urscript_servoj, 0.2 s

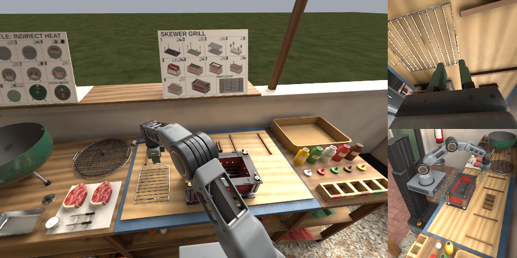R joints -31 49 69 0 63 122, 550 298 108, -1 0 -100, 100 -1 -1, 28. Torso joints 460. Base. Camera 25 159 718, 77 -7 -63, -9 -100 0
servoj([-0.5453, 0.8587, 1.1960, 0.0019, 1.0937, 2.1295])
rq_move(178)
set_torso([0.460])
set_base([0.000, 0.000, 0.0000])

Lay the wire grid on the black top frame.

servoj([-0.5493, 0.9713, 1.0733, 0.0036, 1.0918, 2.1065])
